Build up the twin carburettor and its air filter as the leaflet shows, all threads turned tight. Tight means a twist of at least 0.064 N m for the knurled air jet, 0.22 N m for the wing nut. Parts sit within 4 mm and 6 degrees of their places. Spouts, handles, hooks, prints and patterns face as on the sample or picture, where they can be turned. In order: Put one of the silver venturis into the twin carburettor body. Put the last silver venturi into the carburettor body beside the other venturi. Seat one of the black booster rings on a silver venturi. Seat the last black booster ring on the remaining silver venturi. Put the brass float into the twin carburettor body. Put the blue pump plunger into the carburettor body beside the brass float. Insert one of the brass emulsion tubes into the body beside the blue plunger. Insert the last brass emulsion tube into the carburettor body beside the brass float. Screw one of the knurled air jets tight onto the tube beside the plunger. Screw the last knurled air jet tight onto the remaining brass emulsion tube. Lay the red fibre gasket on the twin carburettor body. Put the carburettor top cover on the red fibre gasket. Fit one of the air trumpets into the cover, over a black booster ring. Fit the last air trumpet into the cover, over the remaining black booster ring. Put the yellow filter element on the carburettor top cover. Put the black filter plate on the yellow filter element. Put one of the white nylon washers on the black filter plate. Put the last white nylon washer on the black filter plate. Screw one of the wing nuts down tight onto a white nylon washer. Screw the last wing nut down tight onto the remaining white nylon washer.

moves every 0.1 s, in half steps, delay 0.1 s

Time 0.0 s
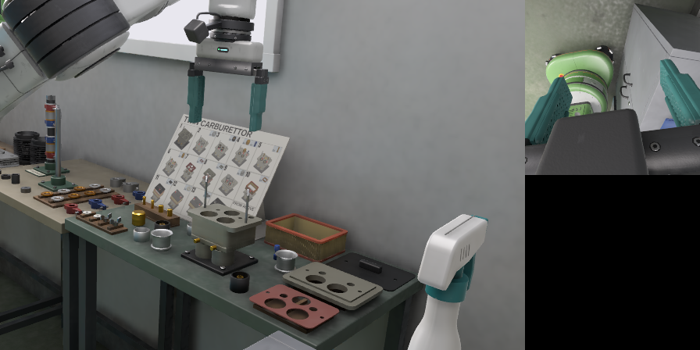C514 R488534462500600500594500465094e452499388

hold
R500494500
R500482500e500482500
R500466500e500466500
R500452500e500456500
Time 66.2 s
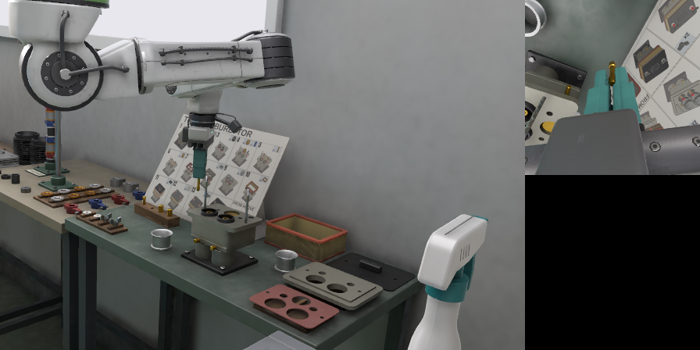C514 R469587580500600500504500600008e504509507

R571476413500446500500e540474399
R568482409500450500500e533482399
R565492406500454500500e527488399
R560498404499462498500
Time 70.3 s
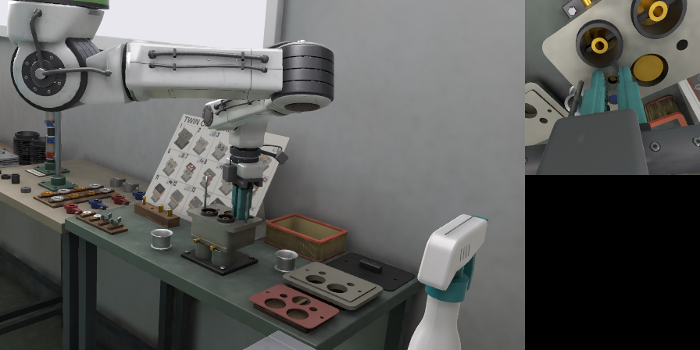C514 R496599540500600500451500587015e517512462

hold
hold
hold
hold
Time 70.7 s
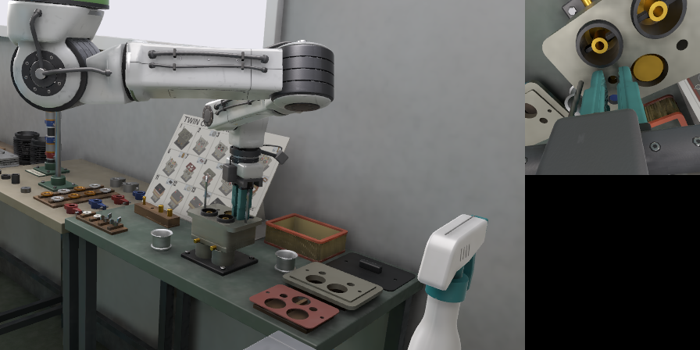C514 R496599540500600500451500587015e517512462

hold
hold
hold
hold
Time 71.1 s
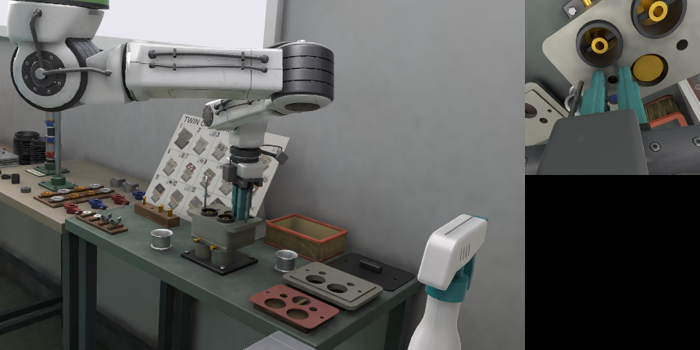C514 R496599540500600500451500587015e517512462

hold
hold
hold
R499470503500500500506
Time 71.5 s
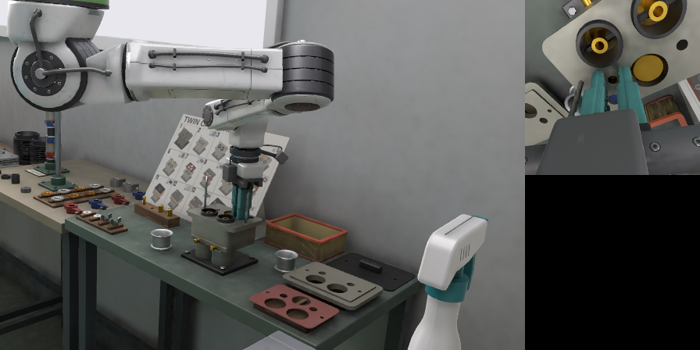C514 R496599540500600500451500587015e517512462

R496442508500498500500e495460506
R482438535500494500500e495460531
R462452564500490500500e492476568
R445474584500482500500e488492594
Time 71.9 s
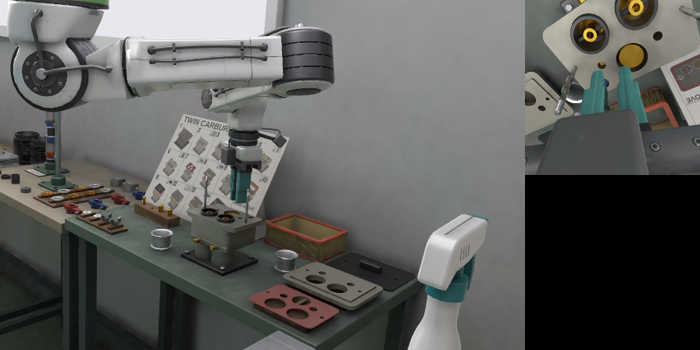C514 R494588545500600500449500586020e517507464

R435494587500474500500e484506597
R429506587500468500500e478516603
R426508584500466500500e472514599
R423510583500466500500e466516599
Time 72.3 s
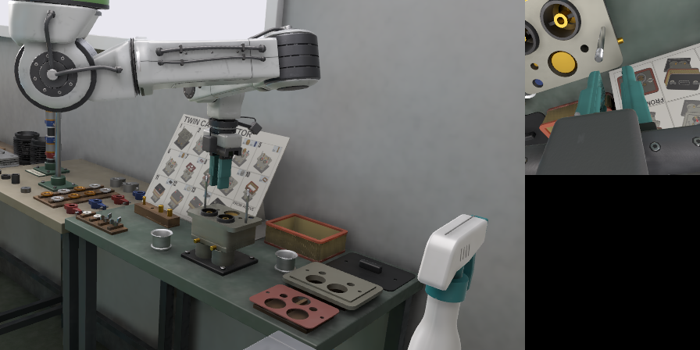C514 R480587564500600500433500574021e513507484

R423514581500468500500e459518597
R422516579502470499500e455520592
R422518579503474501500e452524586
R422518579501482502500e443522587
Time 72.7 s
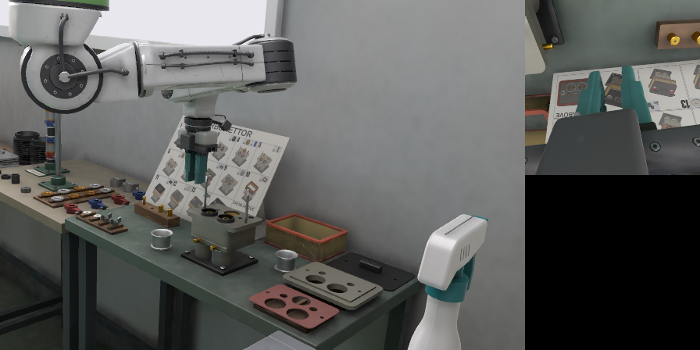C514 R464590581500600500418500557021e505511505

R420520578500490500500
R417518576
R419516576e427524575
R419518576e420518571
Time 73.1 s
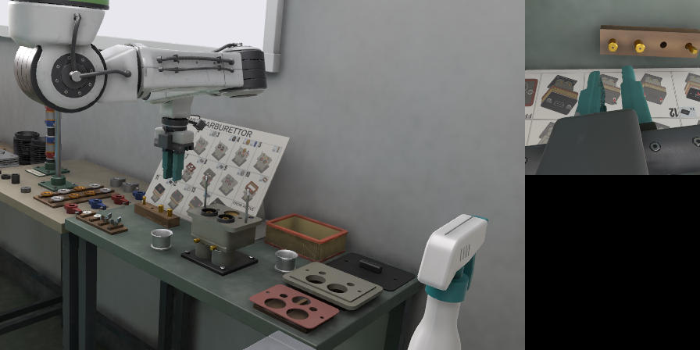C514 R446595597500600499414500551021e491516523

R420520573e413522569
R425530568e414528559
R437540560
R461550537
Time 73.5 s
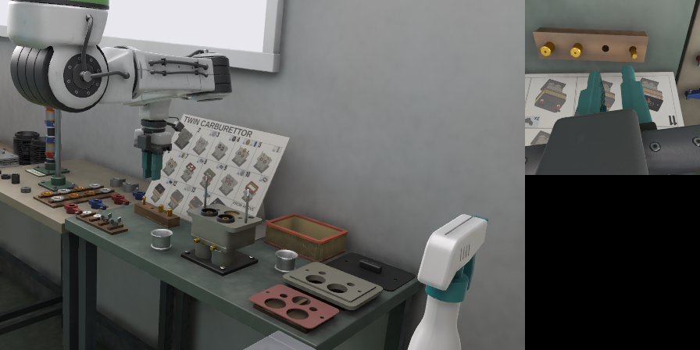C514 R429601614500600499414500551021e469523540

R483554514
R499534503
R500514500
hold
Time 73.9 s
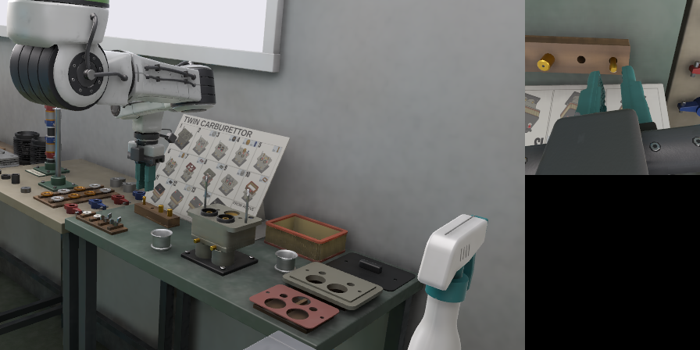C514 R427609616500600500414500551021e465528542

hold
hold
R500512500
R500526500
R500530500
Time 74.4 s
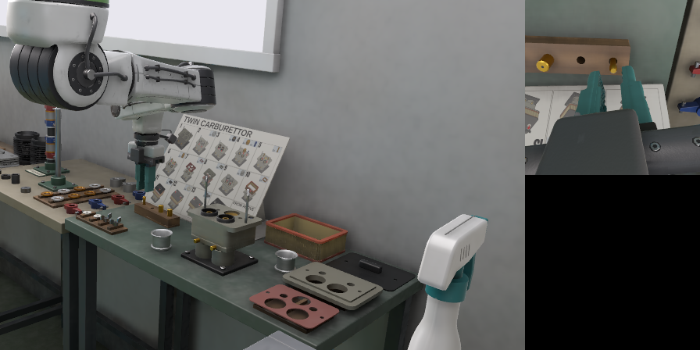C514 R427610616500600500414500552021e465529542

R500524500e494508502
R500516500
hold
R500500500
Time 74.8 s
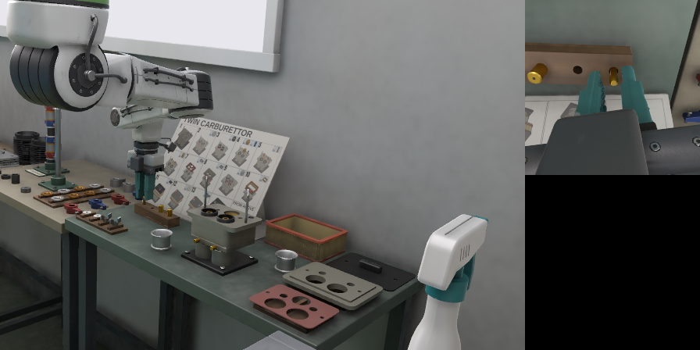C514 R427615616500600500414500552021e464531542

hold
hold
hold
R500500500500500500479
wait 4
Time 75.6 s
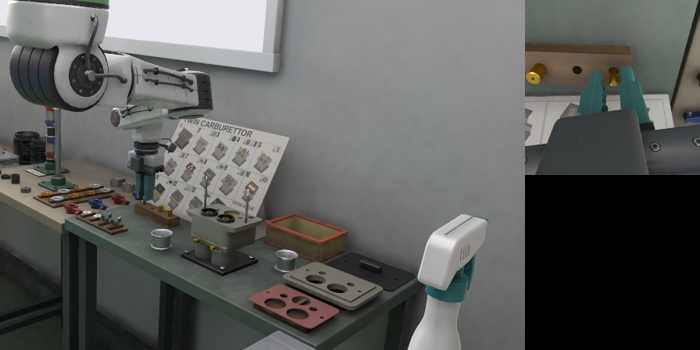C514 R427616616500600500414500552014e463532542

hold
R500484500
R499456498
R513434489
